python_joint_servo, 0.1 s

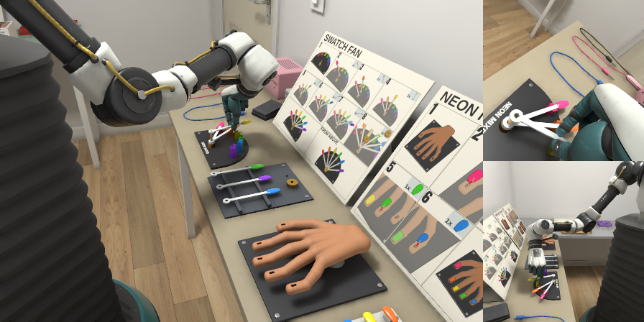R joints 19 24 79 59 -81 -64, 488 -292 841, 3 6 -100, 50 86 6, 0, tips 15 37 124, 16 55 126, 7 45 64, -10 42 57, -22 41 52. Torso joints 430. Base. Camera -253 -819 1299, 70 47 -54, 56 -83 0
arm.servo_j([0.335, 0.410, 1.386, 1.027, -1.412, -1.118])
arm.gripper.move(0.000)
arm.move_thumb(0.015, 0.037, 0.124)
arm.move_index(0.016, 0.055, 0.126)
arm.move_middle(0.007, 0.045, 0.064)
arm.move_ring(-0.010, 0.042, 0.057)
arm.move_little(-0.022, 0.041, 0.052)
torso.move(0.430)
base.move(0.000, 0.000, 0.000)

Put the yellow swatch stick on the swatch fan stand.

arm.servo_j([0.331, 0.408, 1.386, 1.024, -1.404, -1.113])
arm.move_thumb(0.016, 0.045, 0.122)
arm.move_index(0.017, 0.046, 0.123)
arm.move_ring(-0.011, 0.042, 0.057)
arm.move_little(-0.021, 0.041, 0.053)
